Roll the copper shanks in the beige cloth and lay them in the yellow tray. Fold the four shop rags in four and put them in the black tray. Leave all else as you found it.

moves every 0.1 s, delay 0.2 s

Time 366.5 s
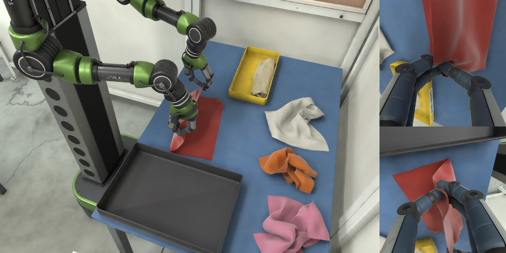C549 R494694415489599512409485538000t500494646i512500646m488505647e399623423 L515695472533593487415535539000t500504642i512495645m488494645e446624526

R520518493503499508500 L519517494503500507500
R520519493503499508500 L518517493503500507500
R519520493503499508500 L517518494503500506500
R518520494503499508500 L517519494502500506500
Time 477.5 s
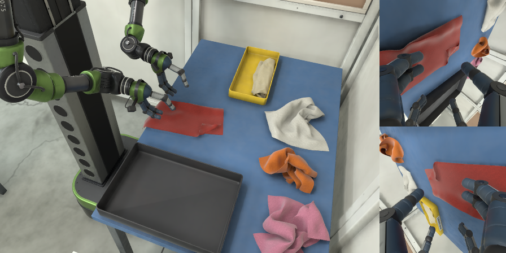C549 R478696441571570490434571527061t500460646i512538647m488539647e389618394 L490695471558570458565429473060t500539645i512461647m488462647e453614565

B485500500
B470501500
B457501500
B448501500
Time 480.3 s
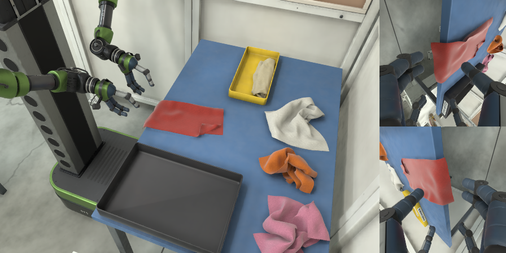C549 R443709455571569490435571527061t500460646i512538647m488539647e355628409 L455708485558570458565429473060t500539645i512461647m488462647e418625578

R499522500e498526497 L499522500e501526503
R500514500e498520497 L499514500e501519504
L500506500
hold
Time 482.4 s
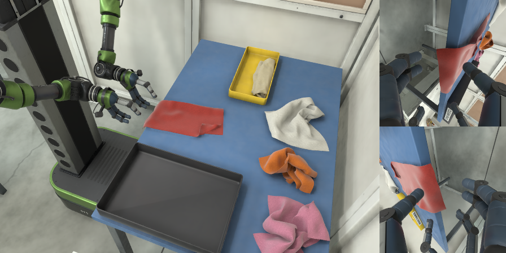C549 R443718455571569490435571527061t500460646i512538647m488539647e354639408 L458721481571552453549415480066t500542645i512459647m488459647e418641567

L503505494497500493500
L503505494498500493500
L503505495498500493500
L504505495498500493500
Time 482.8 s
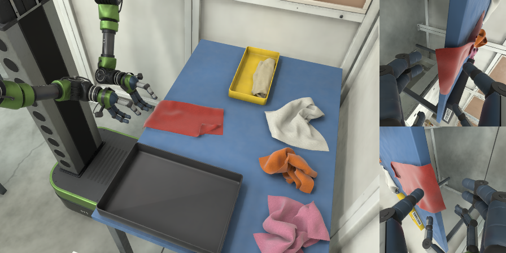C549 R443718455571569490435571527061t500460646i512538647m488539647e354639408 L459723479575545451542411483066t500542645i512459647m488459647e416643560

L505504494497500494500
L508503492498500496500
L512502492
L515501492
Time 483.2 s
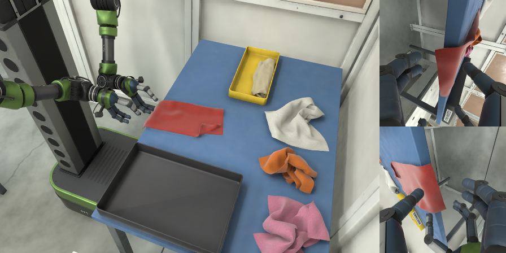C549 R443718455571569490435571527061t500460646i512538647m488539647e354639408 L461724477578538450536408486066t500542645i512459647m488459647e415645551

L516500492
L513495493
L509490495
L504485498
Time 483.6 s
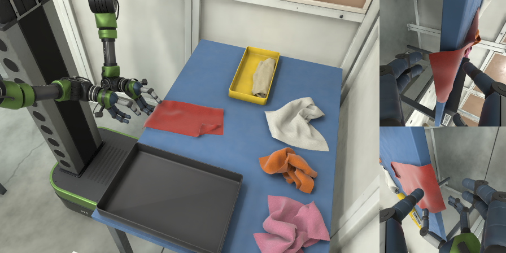C549 R443718455571569490435571527061t500460646i512538647m488539647e354639408 L466724474578537450535407486066t500542645i512459647m488459647e413645547

L500482500
L496481502
L494481503
L493482503
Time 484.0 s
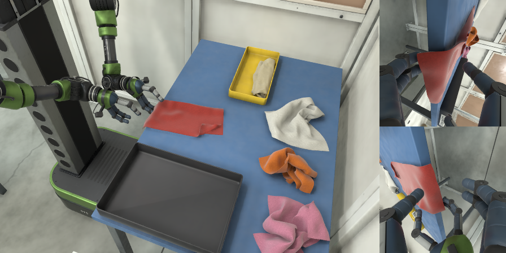C549 R443718455571569490435571527061t500460646i512538647m488539647e354639408 L467720473578537450535407486066t500542645i512459647m488459647e413645551

L494484502
L498488501
L502492499
hold
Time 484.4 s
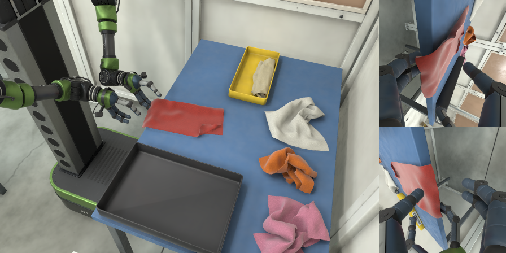C549 R443718455571569490435571527061t500460646i512538647m488539647e354639408 L465714474578537450535407486066t500542645i512459647m488459647e413643558

hold
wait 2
L499500500t500495500i500505500m500505500
L499501500
L499503501t500495500i500505500m500505500
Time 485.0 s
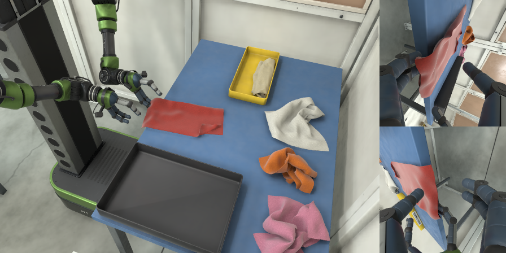C549 R443718455571569490435571527061t500460646i512538647m488539647e354639408 L466713473578537450535407486066t500542645i512459647m488459647e412643560

L499503501t500495500i500505500m500505500
L498503501t500495500i500505500m500505500
L498503501t500495500i500505500m500505500
L498503501t500495500i500506500m500505500
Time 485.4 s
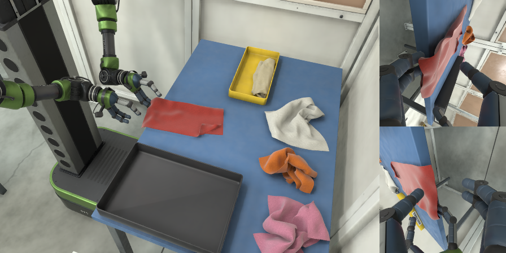C549 R443718455571569490435571527061t500460646i512538647m488539647e354639408 L466714474578537450535407486055t500536645i512464647m488464647e413643559

L499503501t500495500i500506500m500505500
L499503501t500495500i500506500m500505500
L499503501t500495500i500506499m500505500
L498503501t500495500i500506500m500505500
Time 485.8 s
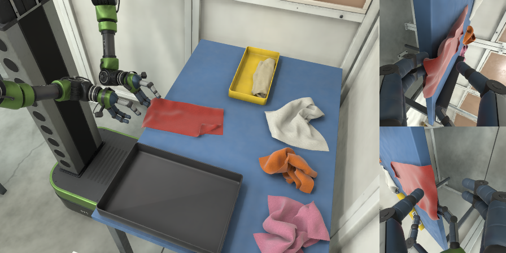C549 R443718455571569490435571527061t500460646i512538647m488539647e354639408 L465715474578537450535407486043t500530645i512470647m488470647e413643558

L498503500t500495500i500506500m500505500
L498503500t500495500i500505500m500505500
L499503500t500495500i500506500m500505500
L499503501t500495500i500506500m500505500
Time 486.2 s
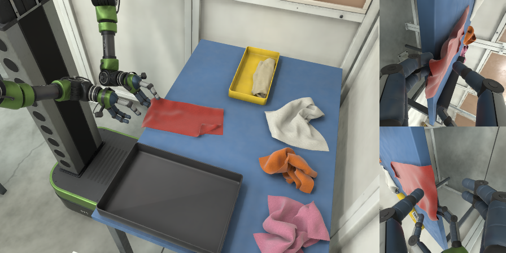C549 R443718455571569490435571527061t500460646i512538647m488539647e354639408 L465716474578537450535407486030t500524645i512477647m488476647e413644557

L499503501t500495500i500505500m500505500
L498503501t500495500i500506500m500505500
L498503501t500495500i500506500m500505500
L498503501t500495500i500506500m500505500
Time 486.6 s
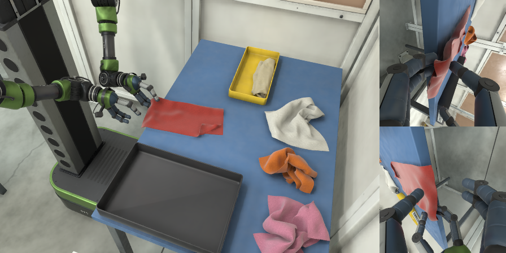C549 R443718455571569490435571527061t500460646i512538647m488539647e354639408 L465717474578537450535407486018t500518645i512484647m488482647e413644556

L499503501t500495500i500506500m500505500
L499503501t500495500i500506500m500505500
L499503501t500495500i500506499m500505500
L498503501t500495500i500507499m500505500
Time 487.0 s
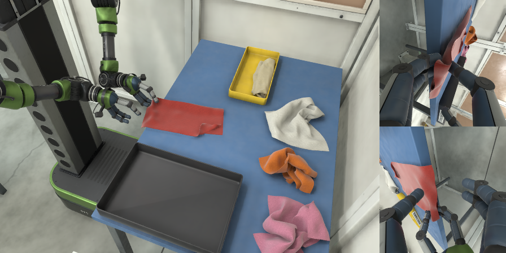C549 R443718455571569490435571527061t500460646i512538647m488539647e354639408 L464718474578537450535407486006t500512645i512490647m488487647e413644555

Lt500494500m500506500
L499501500t500498499i500507499m500507499
Li500504499m500508499
Lt500494498i500505498m500504498
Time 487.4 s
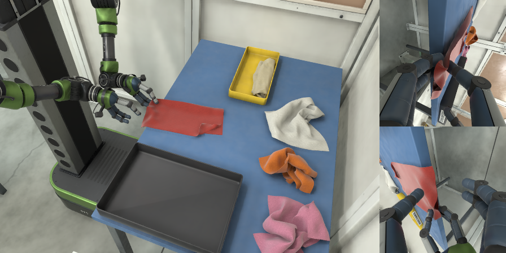C549 R443718455571569490435571527061t500460646i512538647m488539647e354639408 L464719475578537450535407486001t500510647i512493648m488491648e414644554

Lt500485494i500511495m500509496
Lt500477489i500517491m500514492
Lt500473485i500522488m500520489
Lm500519490
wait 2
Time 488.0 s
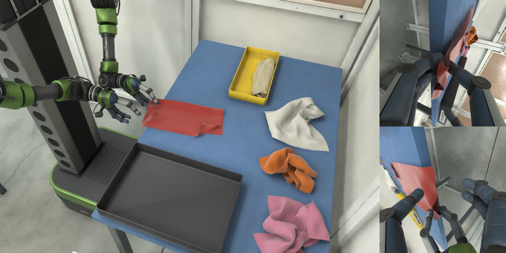C549 R443718455571569490435571527061t500460646i512538647m488539647e354639408 L464719474578537450535407486000t500510647i512493648m488494647e414644554

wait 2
L498499501
L496498502
L493496503499500499500
L491495504499500498500
L490494504
L490493505500500498500
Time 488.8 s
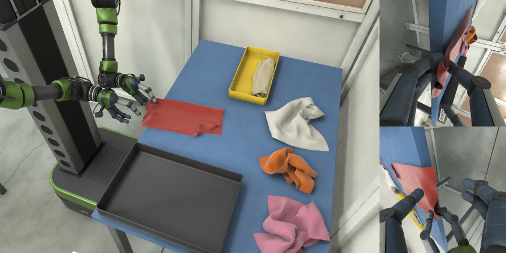C549 R443718455571569490435571527061t500460646i512538647m488539647e354639408 L462718475578536450534407487000t500510647i512493648m488494647e414644555

L491494504
L493495503
L495497502499500499500
hold
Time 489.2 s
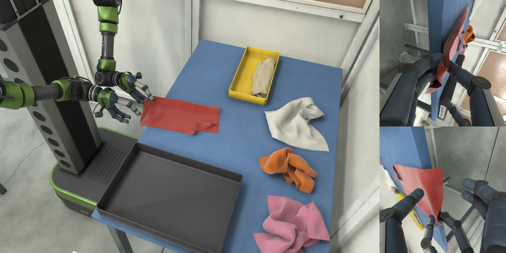C549 R443718455571569490435571527061t500460646i512538647m488539647e354639408 L459716476579535449532406487000t500510647i512493648m488494647e416644557

hold
hold
hold
hold
hold
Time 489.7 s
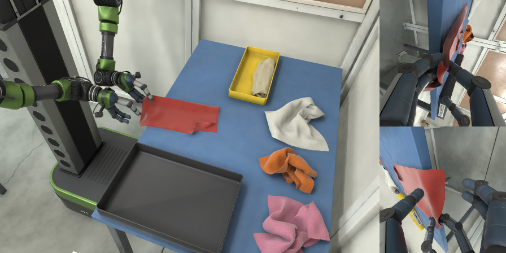C549 R443718455571569490435571527061t500460646i512538647m488539647e354639408 L459716477579534449532406487000t500510647i512493648m488494647e417644557

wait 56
R500501500500500499500
R501501500499500498500
R501503500498500496500
R502503500498500494500
R503504499497500493500
R503504499497500493500
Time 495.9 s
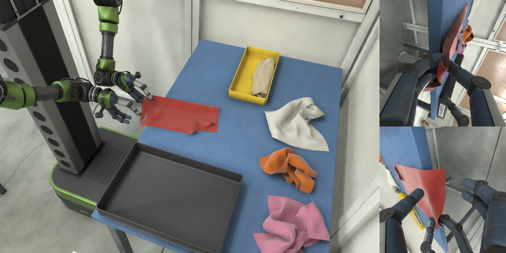C549 R443718455573567489437573526061t500460646i512538647m488539647e355640409 L459716477579534449532406487000t500510647i512493648m488494647e417644557

R503504499497500493500
R503504500497500493500
R503504499497500493500
R503505499497500493500
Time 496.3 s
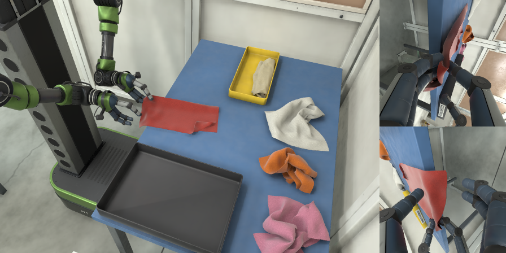C549 R444720455578561487443579523061t500460646i512538647m488539647e357641411 L459716477579534449532406487000t500510647i512493648m488494647e417644557

R503505499497500493500
R503505499497500493500
R503504499497500493500
R503504499497500493500
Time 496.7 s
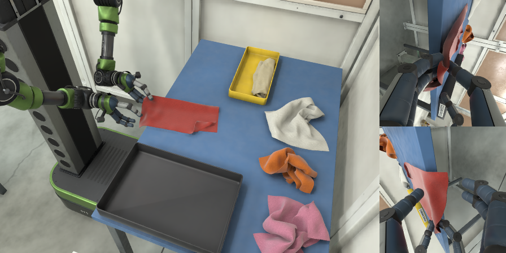C549 R446721454583554485449584520061t500460646i512538647m488539647e360642415 L459716477579534449532406487000t500510647i512493648m488494647e417644557

R503504499497500493500
R504504499497500493500
R504505499497500494500
R504504499498500493500
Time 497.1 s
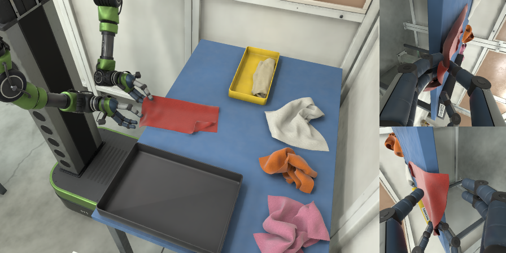C549 R447722454587547483456588518061t500460646i512538647m488539647e363644420 L459716477579534449532406487000t500510647i512493648m488494647e417644557

R504504499498500494500
R506504498498500494500
R510503496
R513502494
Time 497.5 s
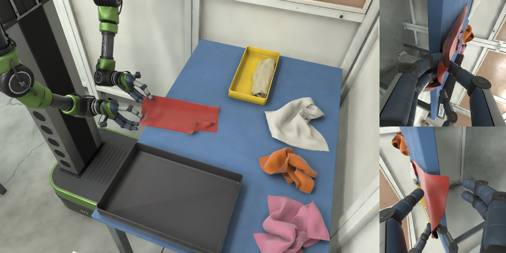C549 R448724453590540482463592515061t500460646i512538647m488539647e366645426 L459716477579534449532406487000t500510647i512493648m488494647e417644557

R516501493
R517500493
R515497494
R512494495
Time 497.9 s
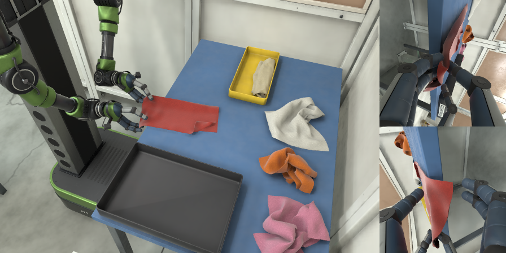C549 R453724451591537482465593514061t500460646i512538647m488539647e368645431 L459716477579534449532406487000t500510647i512493648m488494647e417644557

R507488497
R503484498
R499481500
R496480501
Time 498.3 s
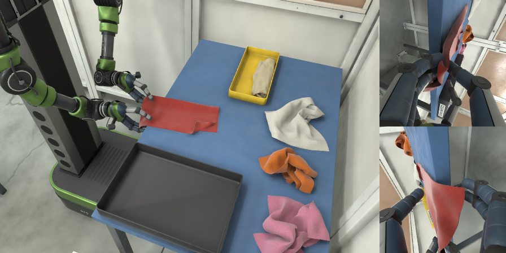C549 R457722450591537482465593514061t500460646i512538647m488539647e367645431 L459716477579534449532406487000t500510647i512493648m488494647e417644557

R494480502
R493481503
R494484502
R495487502
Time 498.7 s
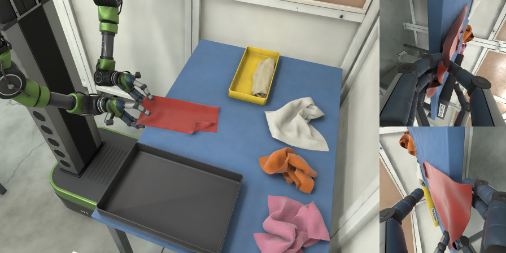C549 R456716450591537482465592514061t500460646i512538647m488539647e362644425 L459716477579534449532406487000t500510647i512493648m488494647e417644557

hold
hold
hold
hold
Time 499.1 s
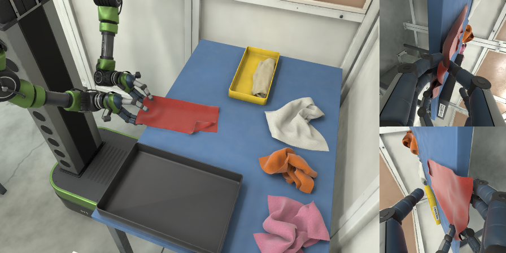C549 R454712451591537482465593514061t500460646i512538647m488539647e359643421 L459716477579534449532406487000t500510647i512493648m488494647e417644557

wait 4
R499500500t500503500i500497500m500497500
R499501500t500505500i500495500m500495500
R498502501t500505500i500495500m500495500
R498503501t500505500i500495500m500495500
R498503501t500505500i500495500m500495500
R499503501t500505500i500495500m500495500
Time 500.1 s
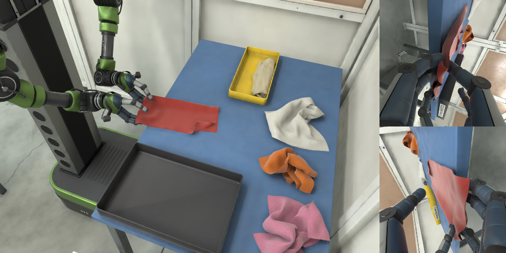C549 R454712451591537482465593514053t500464646i512535647m488535647e359643421 L459716477579534449532406487000t500510647i512493648m488494647e417644557

R499503501t500505500i500495500m500494500
Rt500506500i500495500m500494500
R498503500t500506500i500495500m500494500
Rt500506500i500495500m500494500
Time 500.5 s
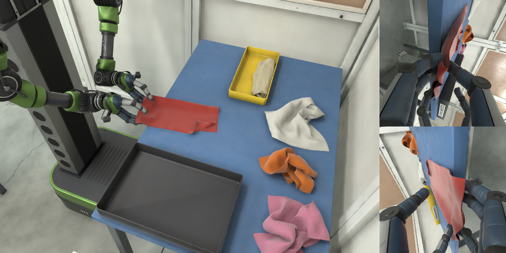C549 R454713451591537482465593514042t500470646i512529647m488529647e360643422 L459716477579534449532406487000t500510647i512493648m488494647e417644557

R498503500t500506500i500495500m500494500
R499503501t500506500i500495500m500494500
R499503501t500506500i500495500m500494500
R499503501t500506500i500495500m500494500
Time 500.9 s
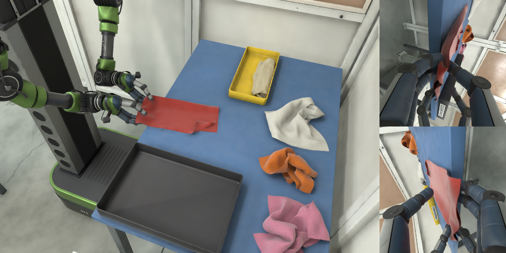C549 R453714451591537482465593514028t500477646i512523647m488522647e360644422 L459716477579534449532406487000t500510647i512493648m488494647e417644557

R498503501t500506500i500495500m500494500
Rt500506500i500495500m500494500
R498502501t500506500i500495500m500494500
R498502501t500506500i500495500m500494500
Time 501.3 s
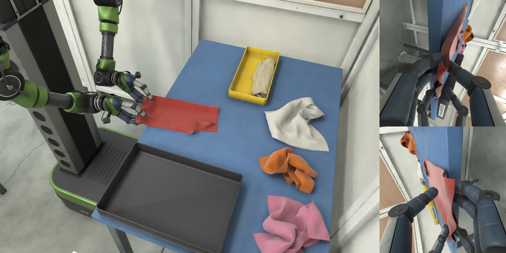C549 R453715451591537482465593514015t500485646i512517647m488515647e361644423 L459716477579534449532406487000t500510647i512493648m488494647e417644557

R498503501t500506500i500495500m500494500
R498503500t500506500i500495500m500494500
R499503500t500506500i500495500m500493500
R499503500t500507499i500494500m500492499
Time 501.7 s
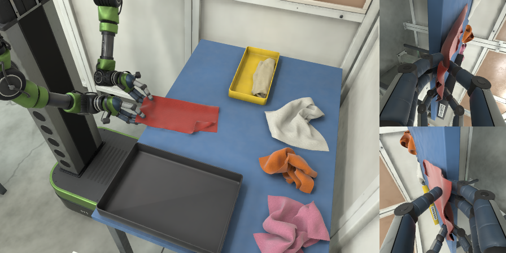C549 R453716452591537482465593514002t500492646i512512647m488509647e362644423 L459716477579534449532406487000t500510647i512493648m488494647e417644557

Rt500503498i500493499
Ri500492499m500495498
Rt500503498i500492499
Rt500508497i500495498m500491497
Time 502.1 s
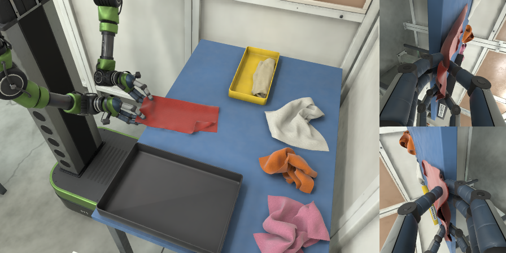C549 R452717452591537482465593514000t500492648i512509648m488508649e362644424 L459716477579534449532406487000t500510647i512493648m488494647e417644557

Rt500517492i500490494m500485493
Rt500524487i500484491m500479490
Rt500527485i500481490m500477488
Rt500526485
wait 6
R500492500500500502500 L502493499501500503500
R502483499502501505500 L505484498503500506500
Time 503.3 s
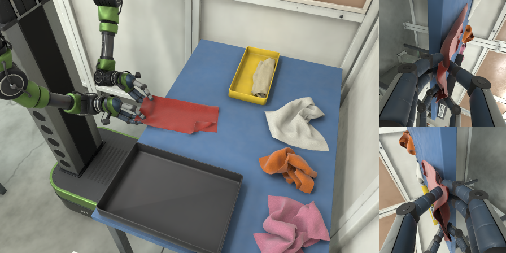C549 R452717452591537482465593514000t500493646i512506647m488506649e363644424 L459716477579534449532406487000t500510647i512493648m488494647e417644557

R505470497503501509500 L510473496504500510500
R507460495505500512500 L513463495506500513500
R508453493505500514500 L515457493506500515500
R509450492506500514500 L516454492506501516500
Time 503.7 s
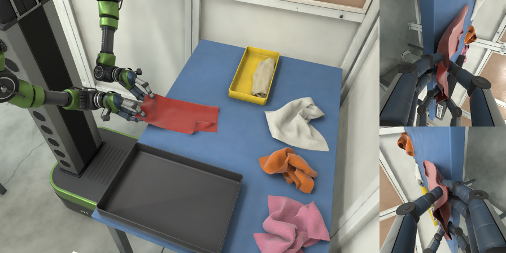C549 R454712451588544482459590517000t500493646i512506647m488506649e358643420 L461711476577541451539409484000t500510647i512493648m488494647e416642563

R511450490506500513500 L516453491506501515500
R513451489505499512500 L517453490505501513500
R514452488505499511500 L517453488504500512500
R515453487505500511500 L518454487504500511500
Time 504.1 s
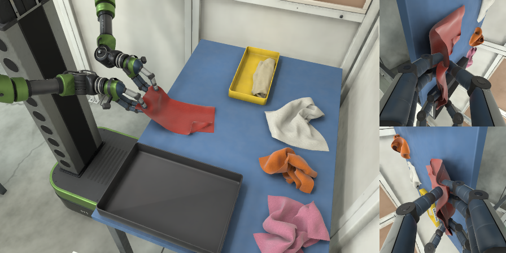C549 R457697448580559485445580522000t500493646i512506647m488506649e345638413 L466697473568558454554419478000t500510647i512492648m488494647e410638576

R516454485505500510500 L518454486504500511500
R518454484504500510500 L518454485504500511500
R518454484504500510500 L519453484504500511500
R519454483504500511500 L519454484505500512500
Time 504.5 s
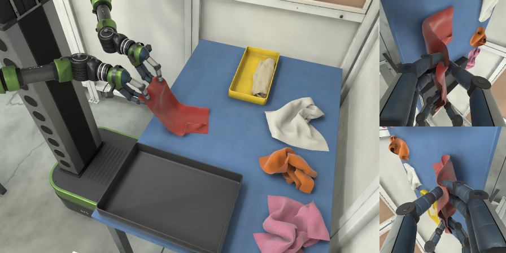C549 R462682444571569489435571527000t500493646i512506647m488506649e336636417 L471683469559568458564428474000t500509646i512492648m488493647e403637577

R519455482505500511500 L520455483505500512500
R520456481505500511500 L519456482505501512500
R520457481504500511500 L519457481505501511500
R520459480504500510500 L519458480505501510500
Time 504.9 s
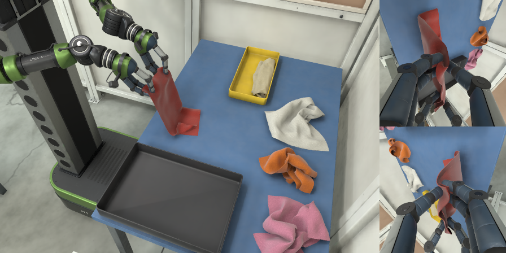C549 R467668439562578493427561530000t500493646i512506647m488506649e335637426 L477668463550578461573439471000t500509646i512492649m488493647e400639569

R520460479503499510500 L520459479504501509500
R520461478503499509500 L521460478504501509500
R520461477503499508500 L521461477503500508500
R521462476503500507500 L521462476504500508500
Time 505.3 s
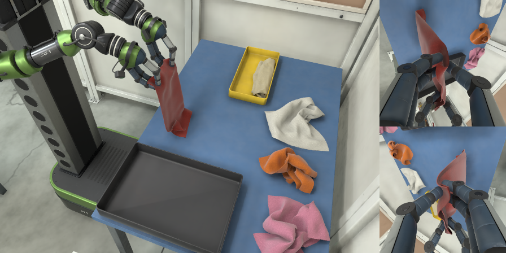C549 R474654432554584497421552533000t500493646i512506647m488506649e346642434 L484654457541584464579448468000t500509646i512492649m488493647e405644555

R521463475503500507500 L521463475504500508500
R521463474502500507500 L522463474503500507500
R521463474502500507500 L522462474503500507500
R520463475502500507500 L521463475503500507500
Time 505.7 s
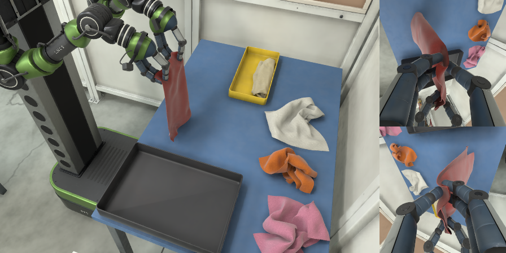C549 R481642424546589500417544534000t500493646i512506647m488506649e364645437 L491642449533589468583457466000t500509646i512492649m488493647e415645537

R517468478502500506500 L518467479503500506500
R513474483502500505500 L513474483502500505500
R508484490 L508483490
R503491496
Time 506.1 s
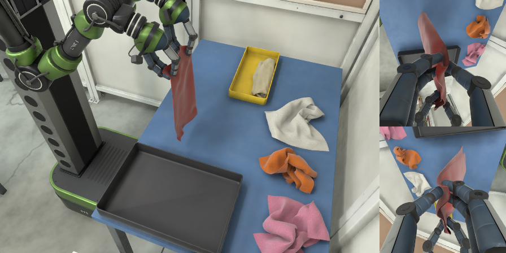C549 R487631416540592502414537535000t500493646i512506647m488506649e385645434 L498632440526592471586464465000t500509646i512492649m488493647e428642519

hold
hold
hold
hold
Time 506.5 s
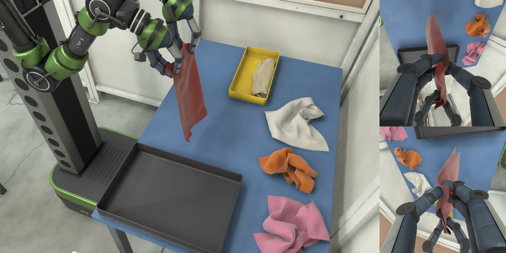C549 R489629414538592503413535535000t500493646i512506647m488506649e392643432 L499629438525593471587466464000t500509646i512492649m488493647e432640513

hold
hold
L499499502
hold
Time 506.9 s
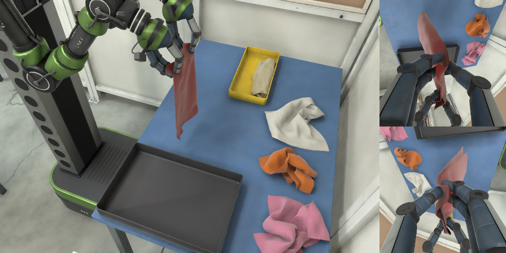C549 R489629414538592503413535535000t500493646i512506647m488506649e392643432 L499629438525593471587466464000t500509646i512492649m488493647e432640513

hold
hold
hold
hold
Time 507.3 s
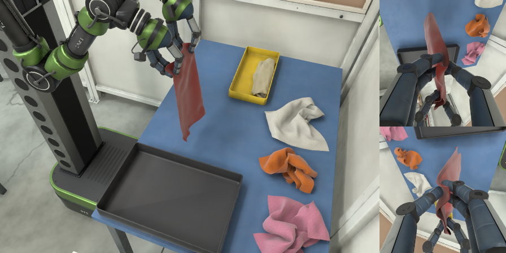C549 R489629414538592503413535535000t500493646i512506647m488506649e392643432 L499628439525593471587466465000t500509646i512492649m488493647e432640513

hold
hold
hold
hold
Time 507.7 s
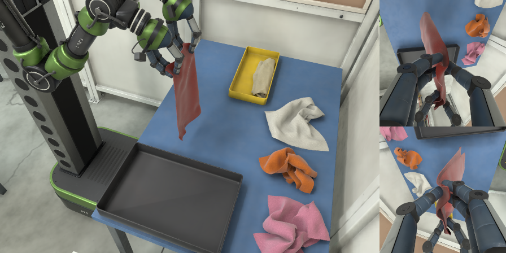C549 R489629414538592503413535535000t500493646i512506647m488506649e392643432 L499629439525593471587466465000t500509646i512492649m488493647e432640513

B500499500
B501491500
B502479500
B504466500
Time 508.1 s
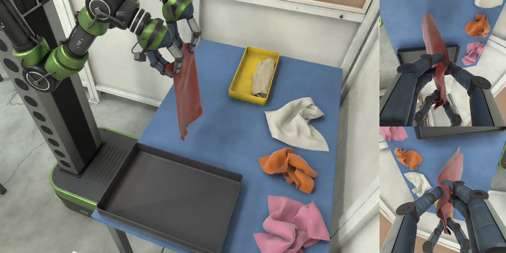C549 R489629414538592503413535535000t500493646i512506647m488506649e392643432 L499628438525593471587466465000t500509646i512492649m488493647e432640513

B506455499
B507447499
L498500497 B507443499
B507442500
